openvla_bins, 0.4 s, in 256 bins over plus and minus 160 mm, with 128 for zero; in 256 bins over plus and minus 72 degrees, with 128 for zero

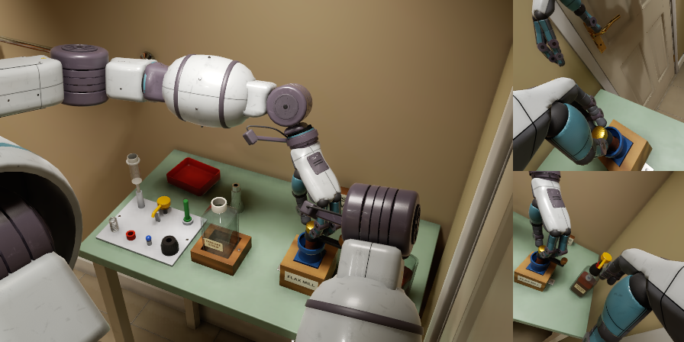R 201 166 859, 0 78 62, 57 -51 65, 119, tips 21 -14 152, 30 130 154, 6 130 155. L 116 108 1071, -1 78 62, -60 -50 62, 18, tips 21 -39 152, 34 -77 154, 9 -78 153. Camera 918, 0 -78 -62

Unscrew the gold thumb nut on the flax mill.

128 128 128 128 128 128 255 128 128 128 128 128 128 128 128 128 128 128 128 128 87 96 7 127 133 130 128 125 128 128 126 129
